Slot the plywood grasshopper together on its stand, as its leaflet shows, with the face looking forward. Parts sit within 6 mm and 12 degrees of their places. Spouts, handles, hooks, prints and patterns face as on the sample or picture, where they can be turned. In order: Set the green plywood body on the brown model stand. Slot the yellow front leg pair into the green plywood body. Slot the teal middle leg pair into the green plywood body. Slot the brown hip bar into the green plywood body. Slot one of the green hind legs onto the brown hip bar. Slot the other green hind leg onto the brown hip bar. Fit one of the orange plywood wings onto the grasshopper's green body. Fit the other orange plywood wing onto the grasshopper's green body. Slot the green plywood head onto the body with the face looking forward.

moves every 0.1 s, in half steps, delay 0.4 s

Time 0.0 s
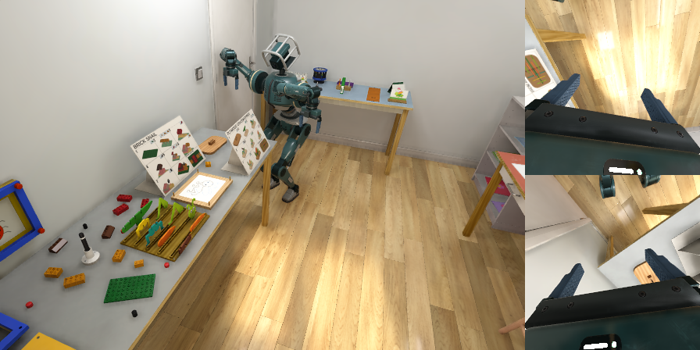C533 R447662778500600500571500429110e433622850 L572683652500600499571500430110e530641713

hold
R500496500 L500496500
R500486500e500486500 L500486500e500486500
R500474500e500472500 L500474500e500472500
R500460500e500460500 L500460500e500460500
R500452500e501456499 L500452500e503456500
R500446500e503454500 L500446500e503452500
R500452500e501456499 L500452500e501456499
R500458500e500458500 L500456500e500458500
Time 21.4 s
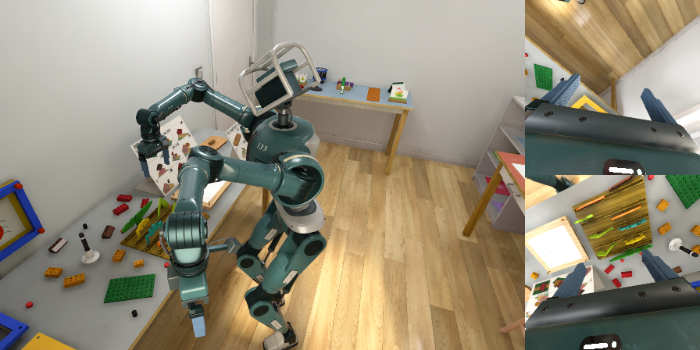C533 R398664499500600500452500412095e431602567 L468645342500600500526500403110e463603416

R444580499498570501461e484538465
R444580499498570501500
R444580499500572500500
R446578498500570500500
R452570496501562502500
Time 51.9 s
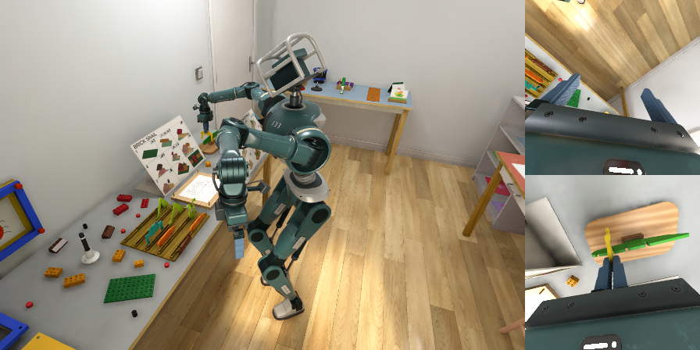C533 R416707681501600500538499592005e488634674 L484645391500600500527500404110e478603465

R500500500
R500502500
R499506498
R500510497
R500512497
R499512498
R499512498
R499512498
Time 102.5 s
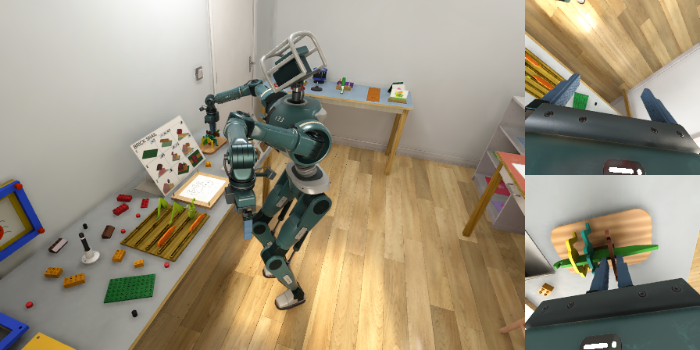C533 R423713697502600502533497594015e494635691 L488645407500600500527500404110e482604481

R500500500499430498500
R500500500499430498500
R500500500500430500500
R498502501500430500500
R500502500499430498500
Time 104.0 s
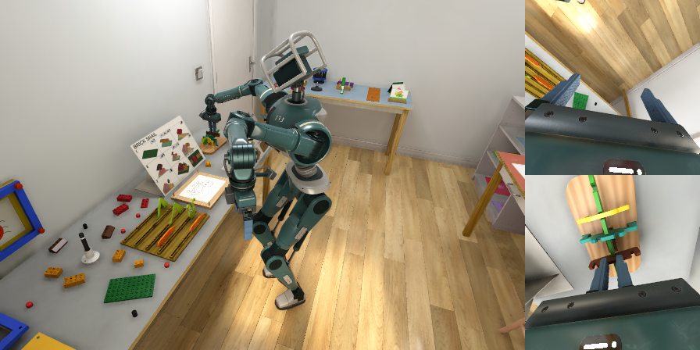C533 R423713697501600503408500538015e494635691 L488645407499600500527500404110e482604481

R502550499
R500548500
R500544500
hold
hold
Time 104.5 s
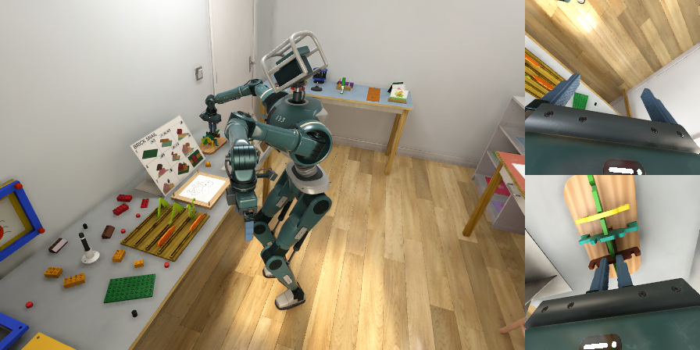C533 R423714697500600503408499539015e493635690 L489646406499600500527500404110e482604481

hold
R500528500
R500520500
R500502497499502498500
R499480491499504498509
R496454478502512499500
R493432460503522500500
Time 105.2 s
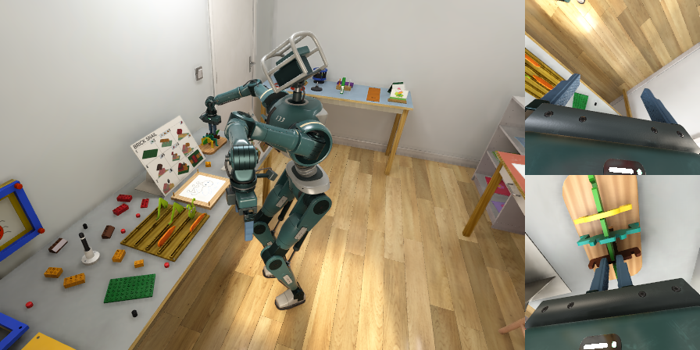C533 R423716697501600503407499538015e492635690 L489646406499600500527500404110e482604481

R491428440504532499500
R487430425503540498500
R485432415502546496500
R484434410502548496500
R485442405504550495500
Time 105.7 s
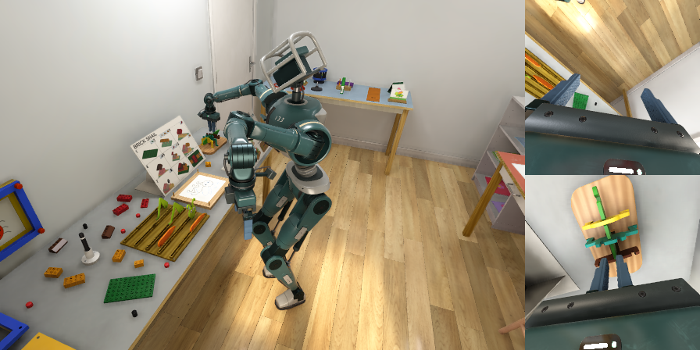C533 R422708693502600504411500545015e494635691 L488645407500600500527500404110e482604481

R484450400504550495500
R482462397504554495500
R483474396502556493500
R483486391501558494500e436490463 Le500500500
R482492387500560493500
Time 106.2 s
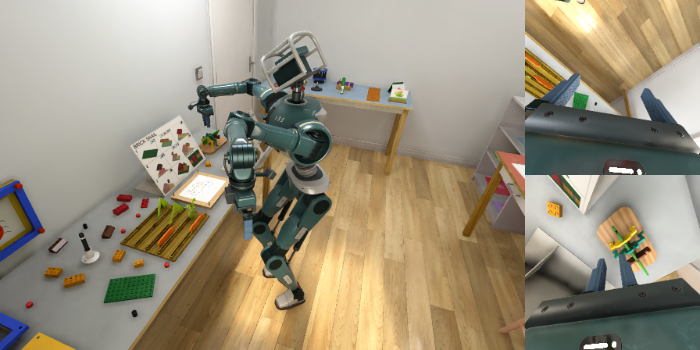C533 R419691671506600505436500576024e488634688 L488645407500600500527500404110e482604481

R481494385500560493500
R482500384500560493500
R481506385500560493500
R481512385498560494500
R480520388498558494500
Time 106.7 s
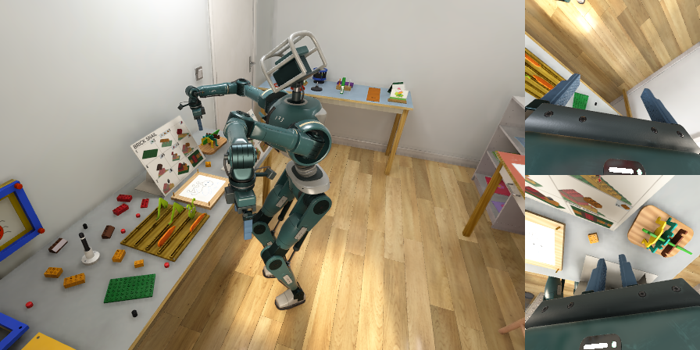C533 R414684643513599503480500598024e472632680 L488645407500600500527500404110e482604481

R480526388496558495500
R480530388496558495500
R480528388496558495500e462508441
R477530388496558495500
R477530388495558496500
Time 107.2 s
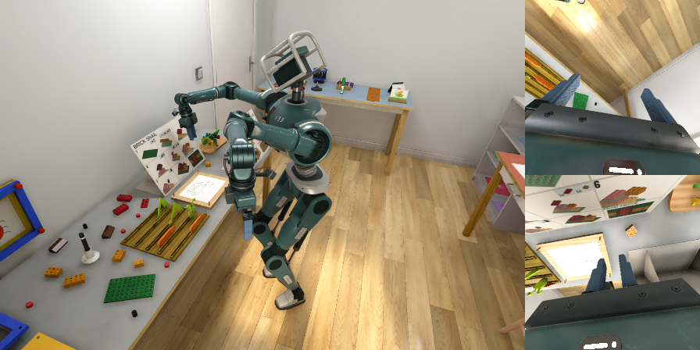C533 R409686613519598493533500595024e457633665 L488645407500600500527500404110e482604481

R477530388495558496500
R477528388493558498500
R477530388493558498500
R476530389493558498500
R474530390494558499500
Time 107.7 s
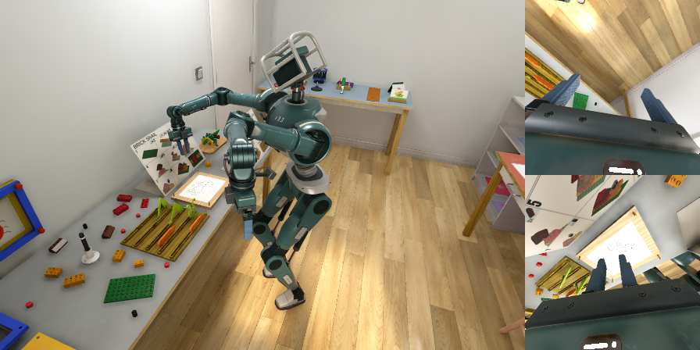C533 R404694584517597481575500566024e447637649 L488645407500600500527500404110e482604481

R477528393493556500500
R479526404493550500500
R481522420496544501500
R485516442497532500500
R490510463498520501500
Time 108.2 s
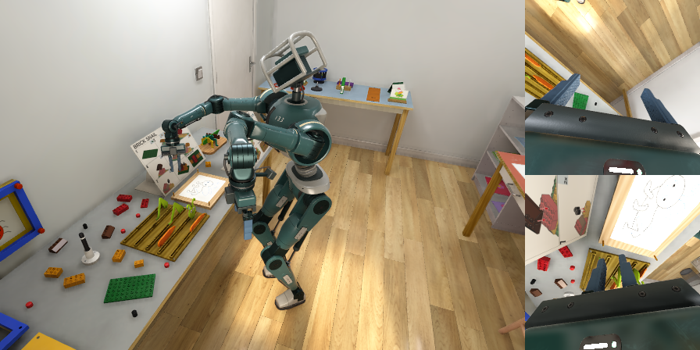C533 R398701555506595470598500520024e441641630 L488645407500600500527500404110e482604481

R494506482498510501500
hold
hold
hold
B502503500
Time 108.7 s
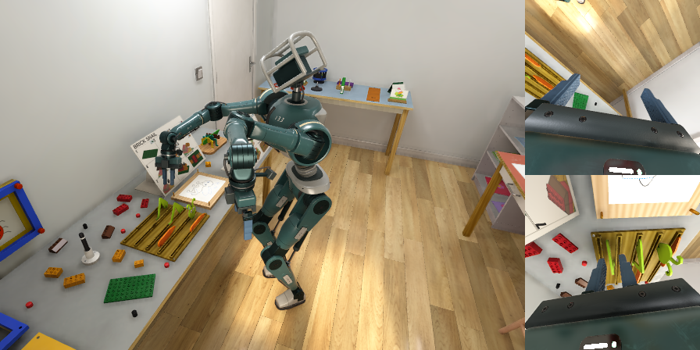C533 R394706536495594466599500486024e440644615 L488645407500600500527500404110e482604481

B507509500
B513518500
B517524500
B518526500
B515521500
B509513500
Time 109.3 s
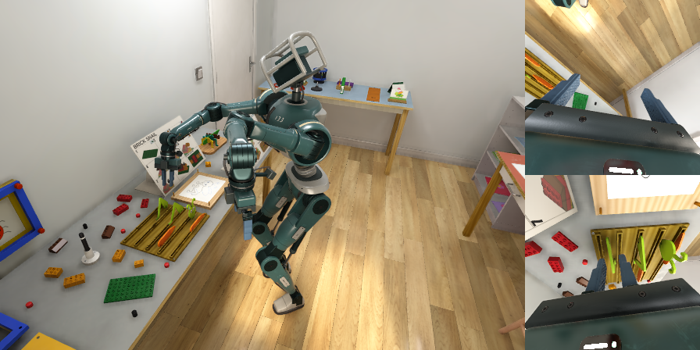C533 R393707534494594466599500484024e440644613 L488645406499600499527500404110e481604479

hold
hold
hold
hold
hold
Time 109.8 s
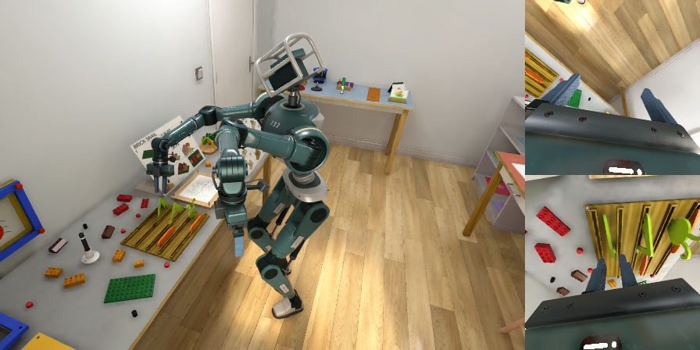C533 R388707520495594466599500484024e435644600 L483646392500600500527500404110e477604466

hold
hold
R500510507
R502522513
R505540524
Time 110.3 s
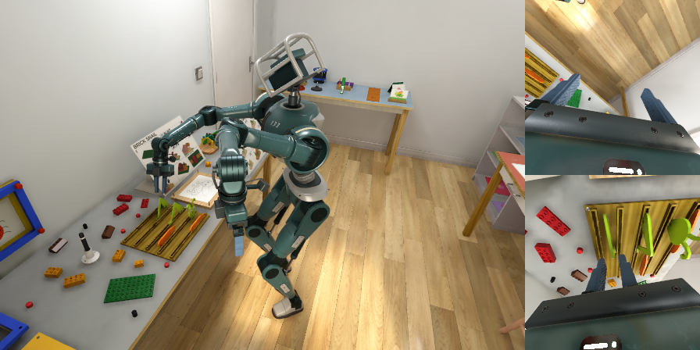C533 R389707521495594466599500484024e435644600 L483645393500600500527500404110e477604467

R506554528
R503562525
R502558516
R500548507
R500536503
R500522500
